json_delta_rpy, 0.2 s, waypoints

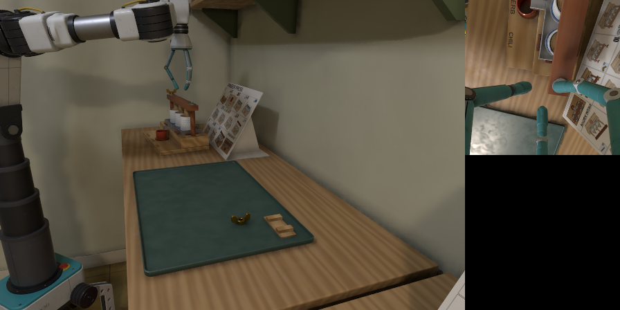R 491 -418 275, -1 0 -100, 50 -86 0, 33, tips 0 -23 199, 20 12 200, -20 11 199. Base. Camera -601 -1176 426, 85 41 -32, 44 -90 1

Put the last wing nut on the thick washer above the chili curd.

{"arm": {"position": {"x": 0.5, "y": -8.3, "z": -3.4}, "rotation": {"roll": 0.5, "pitch": 0.0, "yaw": 0.0}, "thumb": {"thumb_x": 0.0, "thumb_y": 0.2, "thumb_z": 0.4}, "index": {"index_x": 0.3, "index_y": 0.1, "index_z": 0.1}, "middle": {"middle_x": -0.4, "middle_y": 0.0, "middle_z": -0.3}}, "base": {"forward": -21.8, "left": -28.1, "turn_left": 0.0}}
